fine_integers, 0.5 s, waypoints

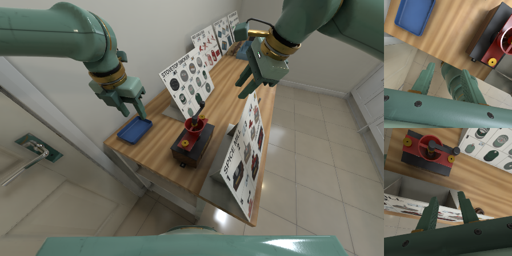R 469 -150 1192, 27 23 -94, 96 5 29, 36. L 425 178 1133, 12 -3 -99, -21 -98 1, 48. Base. Head 0 49. Camera 131 0 1407, 65 0 -76, 0 -100 0
46950,-15038,119215,20680,22398,5499,3600,42535,17800,113301,30993,-3316,1853,4819,0,0,0,-47,8619

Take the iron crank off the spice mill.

49982,-27006,117467,28351,9632,7228,3600,45497,6427,110963,30264,-5904,3222,4819,12,-5,3,-25,8604
